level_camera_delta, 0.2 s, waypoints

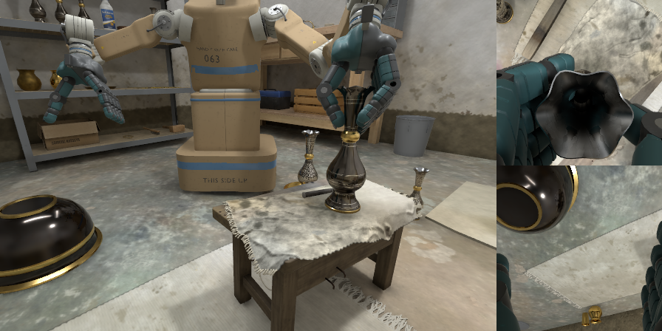R -510 95 792, 5 94 -34, 99 -1 13, 156, tips 0 -96 181, 43 93 184, 14 93 184, -14 93 184, -43 93 184. L 212 69 512, -14 92 -38, -93 0 35, 19, tips 0 29 180, 43 -15 183, 14 -15 183, -14 -15 183, -43 -15 183. Camera 525, 0 32 95, 100 1 0

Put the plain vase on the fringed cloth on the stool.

R500500500t500500500i500500500m500500500r500500500l500500500 L501500500500500500486t500498500i500500500m500501500r500501500l500500500
